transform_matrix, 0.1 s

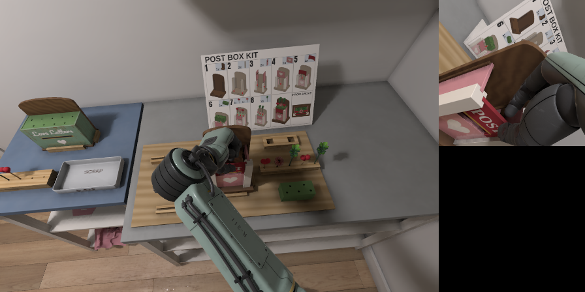R 580 50 986, -5 -46 -89, 95 -30 10, 2, tips 20 40 148, 21 72 150, 8 51 82, -13 48 75. Base. Camera 283 143 1506, 56 -12 -82, -28 -96 -5
matrix: 0.308 0.950 -0.050 0.580 0.839 -0.296 -0.456 0.050 -0.448 0.098 -0.889 0.986; gripper: 0.002; thumb: 0.020 0.040 0.148; index: 0.021 0.072 0.150; middle: 0.008 0.051 0.082; ring: -0.013 0.048 0.075
base: 0.000 0.000 0.000

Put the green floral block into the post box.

matrix: 0.256 0.966 -0.022 0.577 0.856 -0.238 -0.458 0.047 -0.448 0.098 -0.889 1.004; gripper: 0.012; thumb: 0.020 0.032 0.148; index: 0.020 0.080 0.150; middle: 0.008 0.051 0.085; ring: -0.013 0.048 0.080
